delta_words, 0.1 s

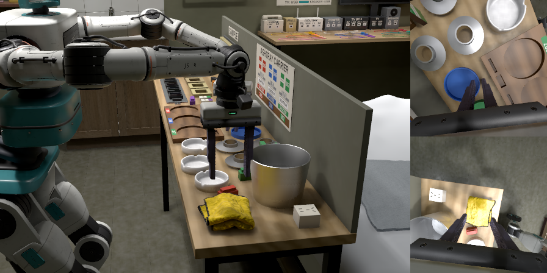R 55 478 995, 0 100 0, -99 0 -15, 70. L 93 581 1572, 0 100 0, -98 0 20, 19. Base. Camera 606, 0 36 93, 100 0 0

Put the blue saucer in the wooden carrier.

R right 0 tipaway 0 L down 5 tipaway 0 B500500500
